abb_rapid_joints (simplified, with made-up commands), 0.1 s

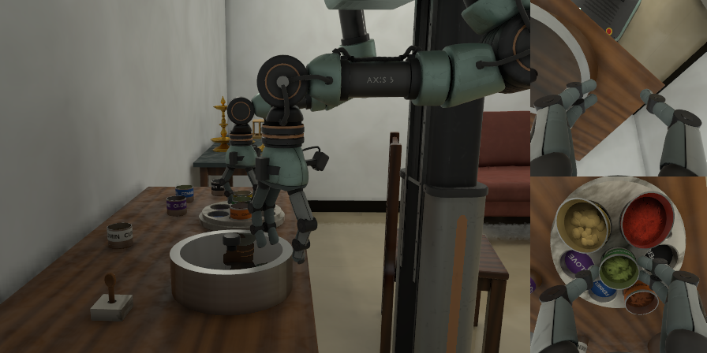R joints -20 7 101 7 -81 -146, 295 -272 57, 0 1 -100, -84 54 0, 52, tips 0 -35 146, 12 34 147, -12 34 147. L joints -33 11 123 9 -89 -54, 237 268 133, 0 -1 -100, -50 86 -1, 61, tips 0 40 145, 12 -39 146, -12 -38 146. Torso joints 931. Base. Camera 295 913 373, -5 -98 -21, -100 5 -1
T_ROB_R: MoveAbsJ [-20.3,7.0,101.0,7.0,-80.6,-146.0], v10, fine, tool0;
T_ROB_R: g_MoveTo 52.5;
T_ROB_R: Set_thumb [0.0,-35.2,145.6];
T_ROB_R: Set_index [11.5,34.3,146.5];
T_ROB_R: Set_middle [-11.5,34.3,146.8];
T_ROB_L: MoveAbsJ [-33.4,10.6,123.1,9.1,-89.0,-54.1], v10, fine, tool0;
T_ROB_L: g_MoveTo 61.0;
T_ROB_L: Set_thumb [0.0,39.6,145.2];
T_ROB_L: Set_index [11.5,-38.5,146.1];
T_ROB_L: Set_middle [-11.5,-38.5,146.3];
Set_torso [931.2];
Set_base [0.0,0.0,0.0];

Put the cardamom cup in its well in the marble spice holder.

T_ROB_R: MoveAbsJ [-20.7,7.3,103.1,7.2,-82.3,-145.4], v100, fine, tool0;
T_ROB_R: g_MoveTo 61.7;
T_ROB_R: Set_thumb [0.0,-40.0,145.6];
T_ROB_R: Set_index [11.5,38.8,146.5];
T_ROB_R: Set_middle [-11.5,38.7,146.8];
T_ROB_L: g_MoveTo 62.0;
T_ROB_L: Set_thumb [0.0,39.8,145.2];
T_ROB_L: Set_index [11.5,-38.8,146.1];
T_ROB_L: Set_middle [-11.5,-38.8,146.4];
Set_base [0.1,-0.1,0.0];
